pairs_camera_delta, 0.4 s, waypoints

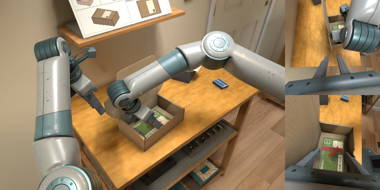R 36 108 884, 41 43 80, 69 43 -58, 106. L -156 43 741, 28 58 77, 69 44 -58, 36. Base. Camera 668, -3 -78 -62

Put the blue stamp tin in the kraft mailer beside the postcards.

R: position x=+32 y=-72 z=-31 rotation rx=-3.2 ry=-4.8 rz=-2.3 | L: position x=+1 y=+0 z=-1 rotation rx=+0.0 ry=+0.0 rz=+0.1 | base forward=+0 left=+0 turn_left=+0.0
